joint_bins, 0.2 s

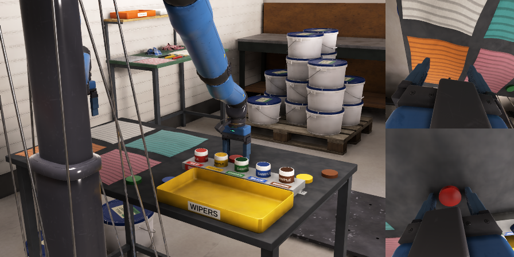R joints -19 42 27 0 -68 18, 600 -41 862, 0 0 -100, 0 -100 0, 73. L joints 45 21 87 0 -108 -45, 419 550 997, 0 0 -100, 0 -100 0, 94. Torso joints 821. Base. Camera -801 -909 1485, 76 58 -30, 60 -80 -3

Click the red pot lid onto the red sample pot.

128 127 129 128 127 128 92 128 128 128 128 128 128 255 128 128 128 128
